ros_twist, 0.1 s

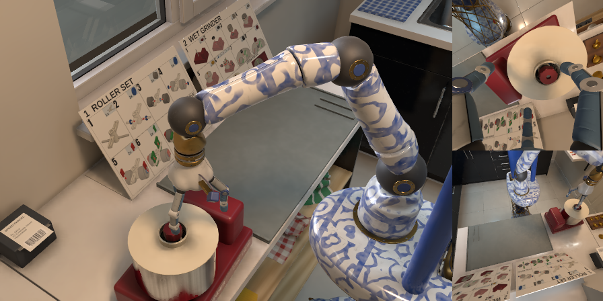R 408 342 1135, 0 0 -100, 82 57 1, 119, tips 0 -68 146, 58 34 147, -58 34 147. Base. Camera -37 912 1961, 39 -62 -67, -84 -54 1

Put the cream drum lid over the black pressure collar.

twist: {linear: {x: -0.098, y: -0.150, z: 0.046}, angular: {x: 0.00, y: 0.00, z: 0.00}}
gripper: {position: 0.120}
thumb: {thumb_x: 0.000, thumb_y: 0.000, thumb_z: 0.000}
index: {index_x: 0.000, index_y: 0.000, index_z: 0.000}
middle: {middle_x: 0.000, middle_y: 0.000, middle_z: 0.000}
cmd_vel: {linear: {x: 0.000, y: 0.000}, angular: {z: 0.00}}
